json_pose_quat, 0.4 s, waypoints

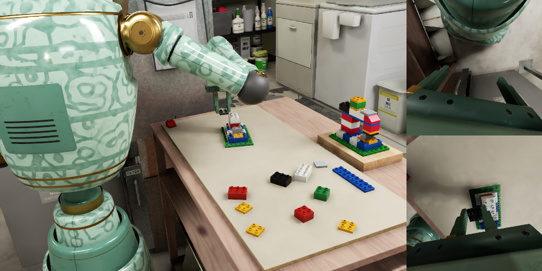R 346 -416 854, 1 0 -100, 19 -98 0, 31. L 244 32 661, 0 0 -100, 0 100 0, 110. Base. Camera -903 -473 1321, 91 10 -41, 7 -99 -8
{"right": {"position": [0.346, -0.416, 0.854], "rotation": [0.001, -0.995, -0.097, -0.005], "gripper": 0.031}, "left": {"position": [0.244, 0.032, 0.661], "rotation": [0.001, 0.000, -1.000, -0.001], "gripper": 0.110}, "base": [0.000, 0.000, 0.000]}

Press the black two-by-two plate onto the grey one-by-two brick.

{"right": {"position": [0.278, -0.456, 0.843], "rotation": [0.000, -0.995, -0.095, -0.001], "gripper": 0.021}, "left": {"position": [0.244, 0.032, 0.662], "rotation": [0.000, 0.000, -1.000, 0.000]}}
